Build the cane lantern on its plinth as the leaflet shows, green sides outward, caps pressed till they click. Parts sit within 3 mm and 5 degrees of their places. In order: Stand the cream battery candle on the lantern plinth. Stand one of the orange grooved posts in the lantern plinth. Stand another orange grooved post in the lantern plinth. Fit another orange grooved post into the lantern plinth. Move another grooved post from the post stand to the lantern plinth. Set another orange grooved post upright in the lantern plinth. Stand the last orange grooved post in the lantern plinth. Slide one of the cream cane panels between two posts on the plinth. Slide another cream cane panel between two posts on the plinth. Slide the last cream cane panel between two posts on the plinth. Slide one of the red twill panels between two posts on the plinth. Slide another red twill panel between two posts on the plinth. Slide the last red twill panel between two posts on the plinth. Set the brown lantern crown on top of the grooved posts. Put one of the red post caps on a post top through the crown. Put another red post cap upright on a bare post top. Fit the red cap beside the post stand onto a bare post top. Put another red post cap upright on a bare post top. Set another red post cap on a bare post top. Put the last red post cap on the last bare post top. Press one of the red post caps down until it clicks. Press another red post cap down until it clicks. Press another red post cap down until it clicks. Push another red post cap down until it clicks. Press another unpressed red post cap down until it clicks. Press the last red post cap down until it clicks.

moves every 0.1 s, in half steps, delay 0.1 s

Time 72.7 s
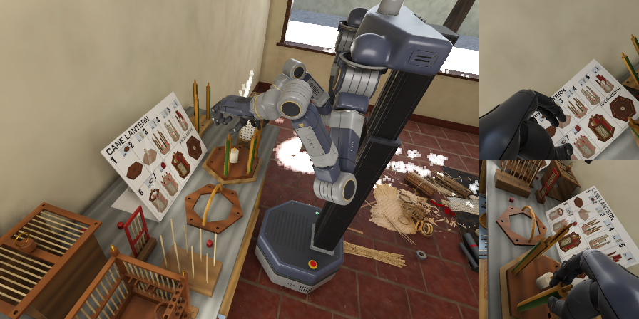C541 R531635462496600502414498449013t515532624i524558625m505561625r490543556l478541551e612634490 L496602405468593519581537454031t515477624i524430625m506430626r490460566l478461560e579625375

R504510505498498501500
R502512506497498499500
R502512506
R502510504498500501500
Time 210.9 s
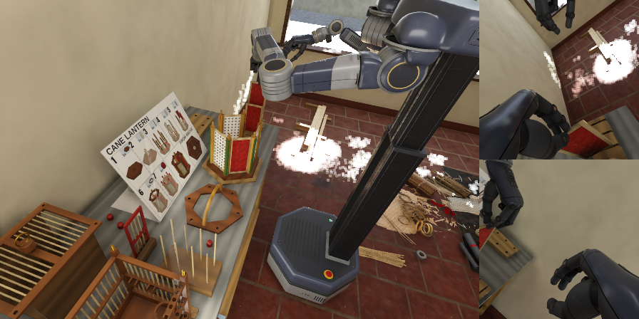C541 R569602567464593505407464509019t515530624i524564626m507564625r490540566l478539559e685595547 L532612522500600501488501401000t516461624i524447625m506447625r490458556l478458551e535569422

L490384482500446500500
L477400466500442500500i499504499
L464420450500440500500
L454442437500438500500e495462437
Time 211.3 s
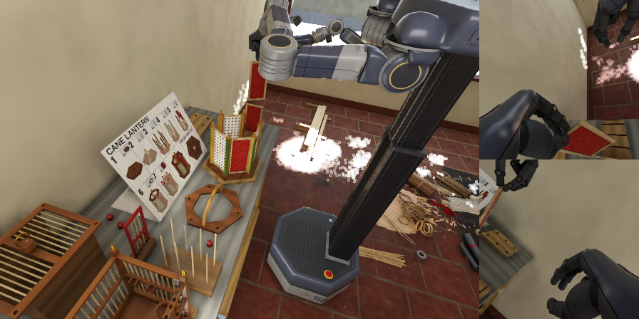C541 R570602568464593505407464509019t515530624i524564626m507564625r490540566l478539559e685595547 L526586515499600502534502406000t516461624i524447625m507448625r490457556l478458551e532550415

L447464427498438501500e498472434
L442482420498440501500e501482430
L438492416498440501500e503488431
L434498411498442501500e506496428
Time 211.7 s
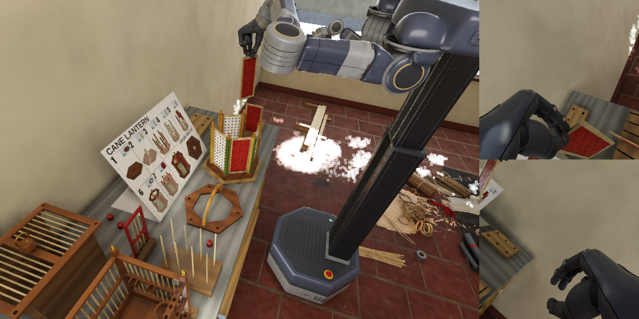C541 R570601567464593505407464509019t515530624i524564626m507564625r490540566l478539559e685595547 L514581500498600501568502427000t516461624i523448625m507448625r490457556l478458551e532544406

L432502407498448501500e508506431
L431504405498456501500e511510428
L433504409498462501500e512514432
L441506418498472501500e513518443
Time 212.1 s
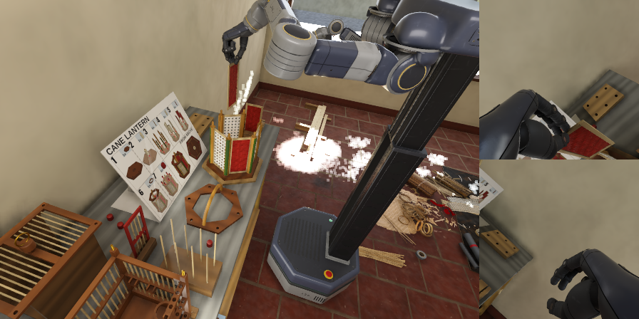C541 R569602567464593505407464509019t515530624i524564626m507564625r490540566l478539559e685595547 L496581476497600500592502460000t516461624i523448625m507448625r490457556l478458551e534541390

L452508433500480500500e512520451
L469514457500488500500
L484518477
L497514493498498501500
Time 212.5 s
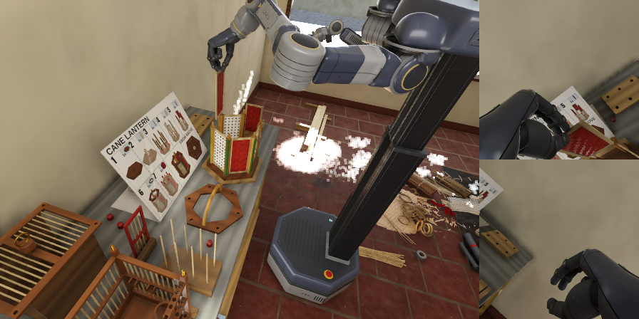C541 R570602567464593505407464509019t515530624i524564626m507564625r490540566l478539559e685595547 L488584465498600499595502470000t516461624i523448625m507448625r490457556l478458551e536543383

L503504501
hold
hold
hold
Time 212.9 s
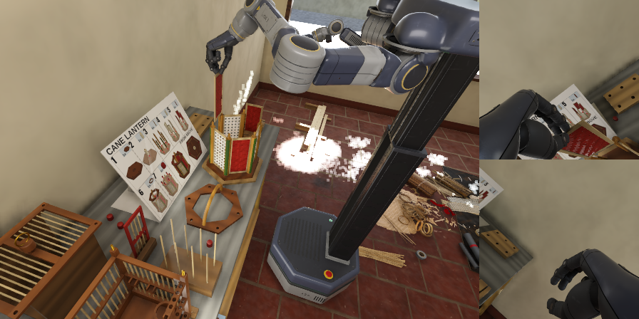C541 R570602568464593505407464509019t515530624i524564626m507564625r490540566l478539559e685595547 L487584464497600499596502470000t516461624i523448625m507448625r490457556l478458551e536543383

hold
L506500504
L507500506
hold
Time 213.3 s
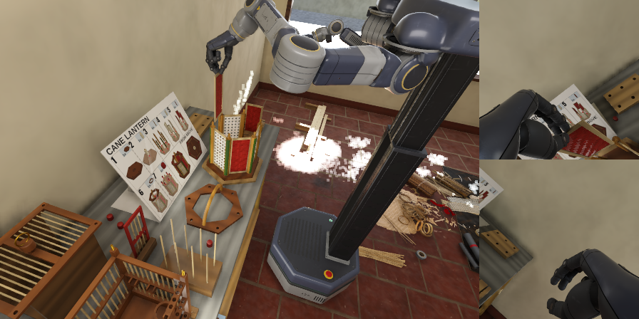C541 R570602567464593505407464509019t515530624i524564626m507564625r490540566l478539559e685595547 L488584464497600499595502470000t516461624i523448625m507448625r490457556l478458551e536543383

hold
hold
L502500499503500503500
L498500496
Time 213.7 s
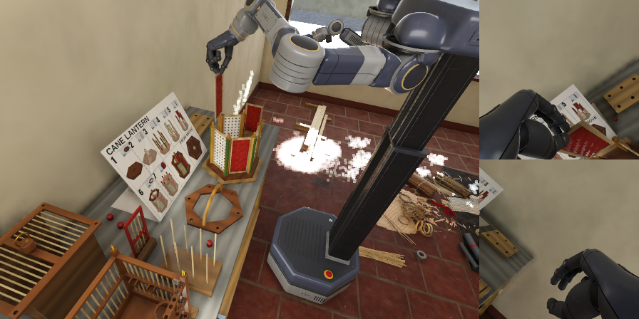C541 R570602568464593505407464509019t515530624i524564626m507564625r490540566l478539559e685595547 L487584464496600500595503470000t516461624i523448625m507448625r490457556l478458551e536544382

L499506498
L503512503501500502500
L506516504
L506516504
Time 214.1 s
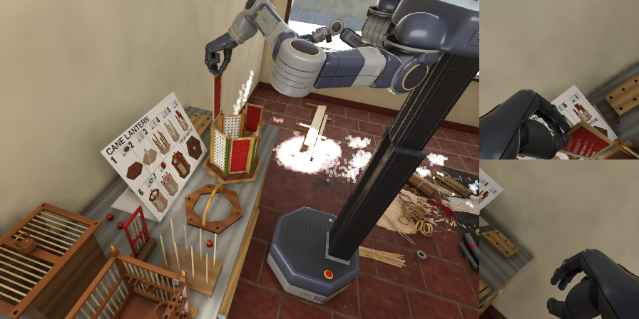C541 R570602567464593505407464509019t515530624i524564626m507564625r490540566l478539559e685595547 L487586464495600501595505471000t516461624i523448625m507448625r490457556l478458551e537545381

L505516502
L505514502
L505508502
hold
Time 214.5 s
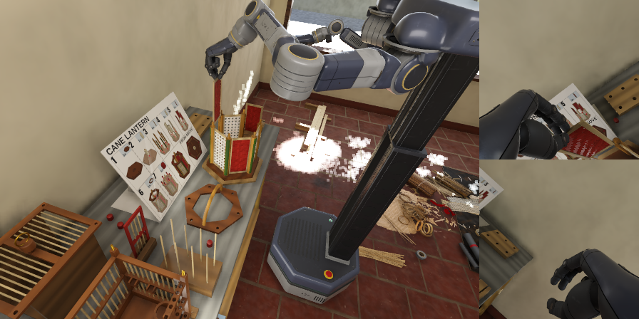C541 R570602567464593505407464509019t515530624i524564626m507564625r490540566l478539559e685595547 L487589464495600501595505470000t516461624i523448625m507448625r490457556l478458551e537547381

Lt501492497i500503499m499503499
hold
hold
L503502503
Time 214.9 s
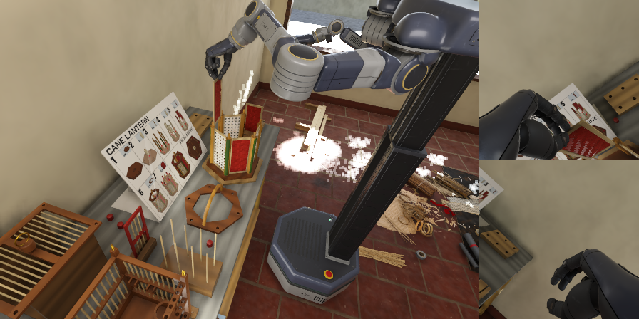C541 R570602567464593505407464509019t515530624i524564626m507564625r490540566l478539559e685595547 L487589464495600501595505470000t516460624i524447625m506447625r490457556l478458551e537547381

L504504505
L506506504
L506506504
L505504502
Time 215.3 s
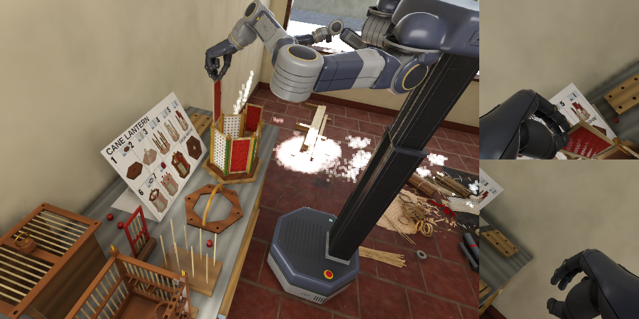C541 R570602567464593505407464509019t515530624i524564626m507564625r490540566l478539559e685595547 L486590464495600501595505470000t516460624i524447625m506447626r490457556l478458551e536548381

L505502502
hold
hold
L506526504e500520496
L508554503499500503500e503534492
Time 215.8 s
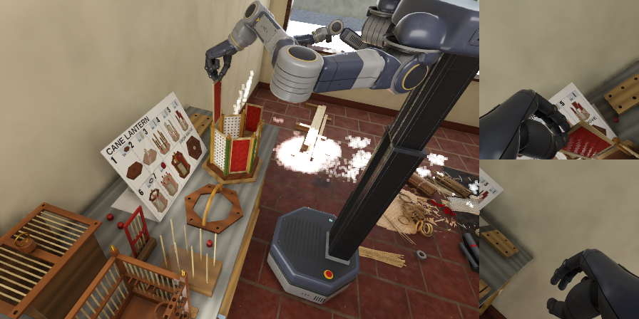C541 R570602567464593505407464509019t515530624i524564626m507564625r490540566l478539559e685595547 L486591464495600501595505470000t516460624i524447625m506447626r490457556l478458551e536549381

L508572503e504546490
L506580504e505552491
L505584502e506556498
L505584502e507554497
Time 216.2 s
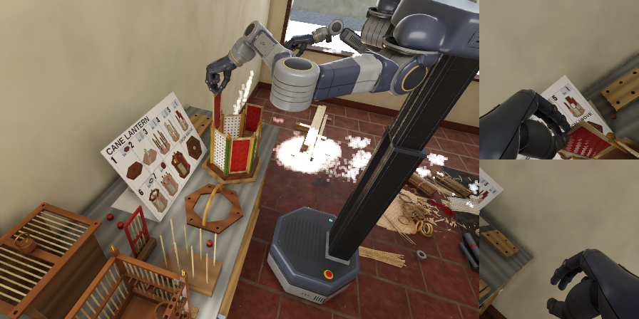C541 R570602567464593505407464509019t515530624i524564626m507564625r490540566l478539559e685595547 L487605464494600500595506470000t516460624i524447625m506447626r490457556l478458551e537555381

L505584502e508552499
L505582502e509550501
L505576502e510548502
L505566502e509542505
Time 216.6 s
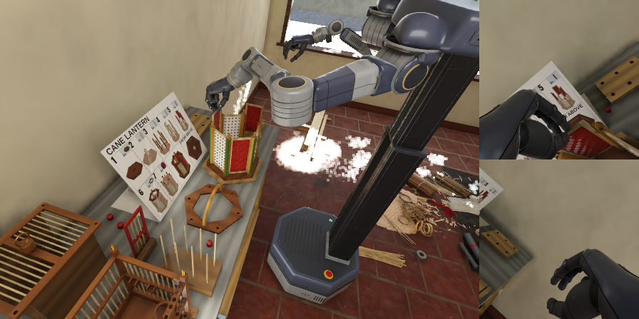C541 R570602567464593505407464509019t515530624i524564626m507564625r490540566l478539559e685595547 L487623464494600500595506470000t516460624i524447625m506447626r490457556l478458551e538565381

L505548502e506528504
L505530502t501495499i499503499m500503499
L505516502t500498500i500501500m500501500
Lt500501500i500499500m500499500
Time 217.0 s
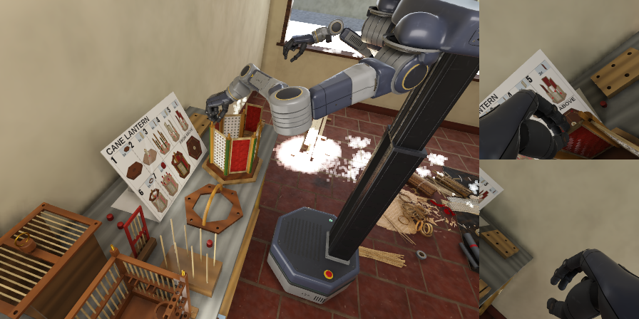C541 R570602567464593505407464509019t515530624i524564626m507564625r490540566l478539559e685595547 L487633464494600501595506470000t516460624i524447625m506447626r490457556l478458551e539570382

L505508502t500502500i500498500m500498500
Lt500502499i500497499m500497499
Lt500503500i500496500m500496500
Lt500507500i500491500m500492500r500501502l501502502
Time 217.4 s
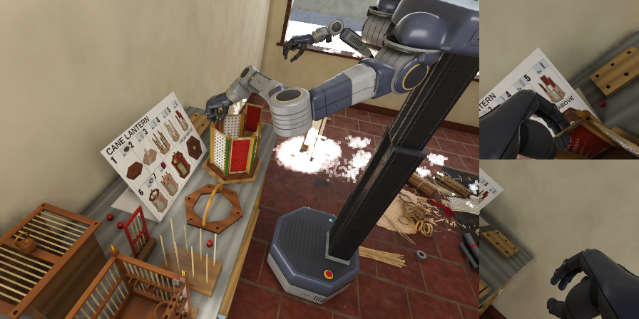C541 R569602567464593505407464509019t515530624i524564626m507564625r490540566l478539559e685595547 L487635464494600500595506470004t516464624i524445625m506444625r490457556l478458551e539571382

Lt500505500i499493500m500493500r500502506l500501503
Lr500501504l501502506
L504496500r500501503l500501503
L505478502r500500502l501502503
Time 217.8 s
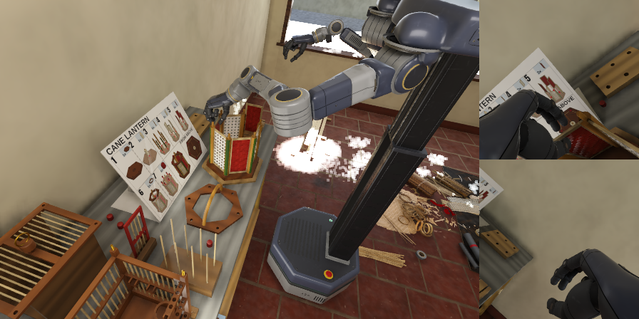C541 R570602567464593505407464509019t515530624i524564626m507564625r490540566l478539559e685595547 L487635464494600500595506470017t516469624i524437625m506437625r490459561l478460554e539571382

L509458505l500501503
L521448519500508500500r500500502
L535446537500518500500t499499501i500502500m500502500r500501504l500500502e492474506
L554458560499536498500t500497500m500502499r500501502e489472511
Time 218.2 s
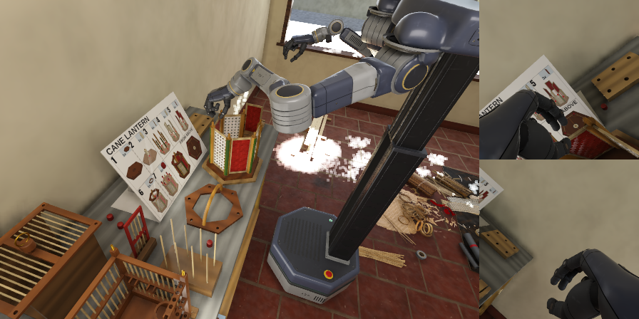C541 R569602567464593505407464509019t515530624i524564626m507564625r490540566l478539559e685595547 L488627466494600501595506468017t516469624i524437625m506437625r490459563l478461558e538568382

L566474574498552496500t500499500m500502500r500500502e491482515
L563486571498558496500e495490509
L556492561499560498500e498496505
L548496551499560498500e498496505
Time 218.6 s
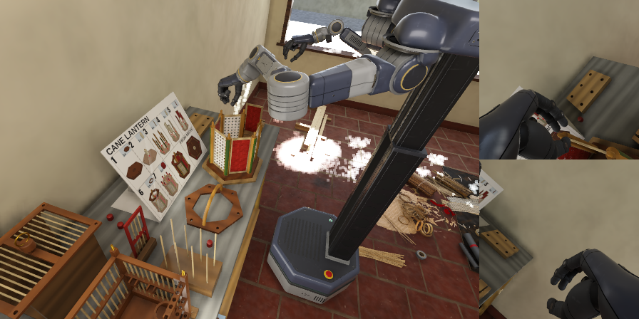C541 R570602568464593505407464509019t515530624i524564626m507564625r490540566l478539559e685595547 L501620481496600502575504434014t515468624i524439625m506439625r490460566l478461559e535561386

L547500550499562498500
L544504547499562498500
L544506547499560498500
L545510550497560499500
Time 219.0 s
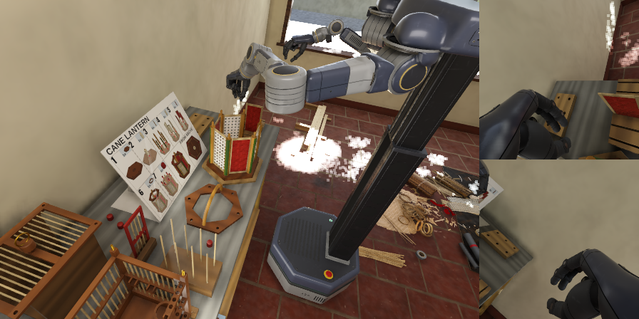C541 R570602567464593505407464509019t515530624i524564626m507564625r490540566l478539559e685595547 L510620491498600502537503407014t515468624i524439625m506439625r490460566l478461559e534561391

L549514553497562499500
L555520559497560499500e500538556
L560524566497558499500e503536568
L560528564498548501500e506534569
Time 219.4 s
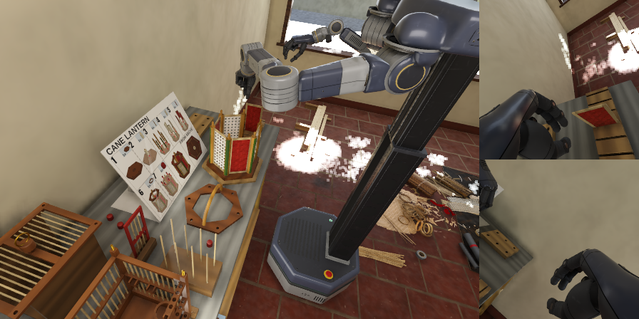C541 R569602567464593505407464509019t515530624i524564626m507564625r490540566l478539559e685595547 L519622502500600501498501400014t515468624i524439625m506439625r490460566l478461559e533565401

L551530554500534500500
L534530533500520500500
L517528514
L508516503
